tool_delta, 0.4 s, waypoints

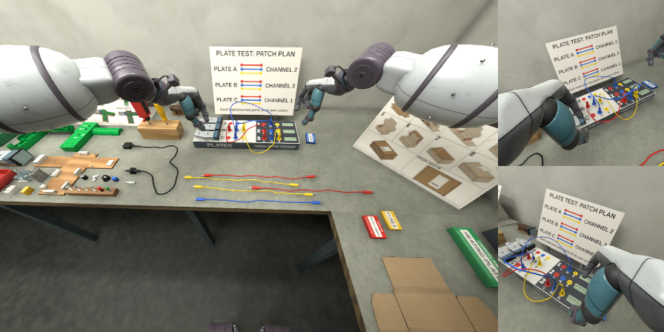R 204 373 565, -31 95 -5, -14 0 99, 44, tips 22 13 152, 22 101 150, 9 54 93. L -168 370 509, 35 94 -3, -12 1 -99, 14, tips 21 -34 153, 23 -82 155, 9 -55 93. Base. Camera 1353, 0 78 63, 100 0 0

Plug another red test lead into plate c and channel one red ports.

R478426504498487506479t502515481i503484485m500500499 L464545497497486505501t500500500i499501500m500501499 B500500500
